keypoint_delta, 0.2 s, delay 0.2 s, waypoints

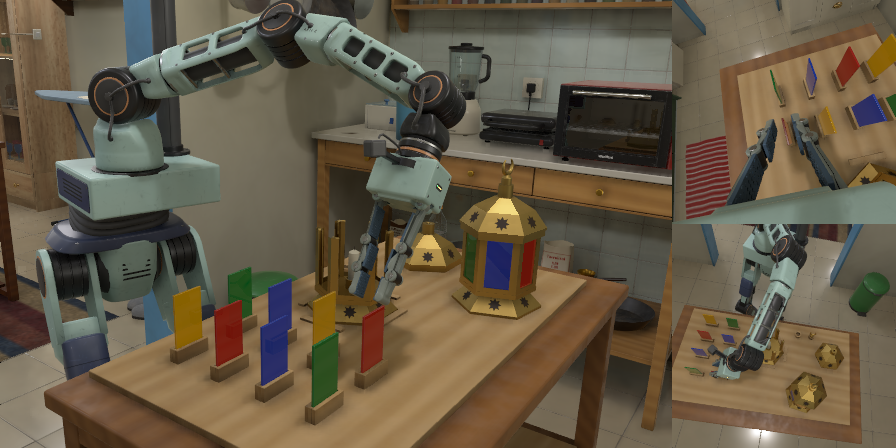R 56 325 838, -32 85 -42, -80 -1 60, 28. Camera 480, 1 28 96, 100 -2 0

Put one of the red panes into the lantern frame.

R500504501501501498501501498
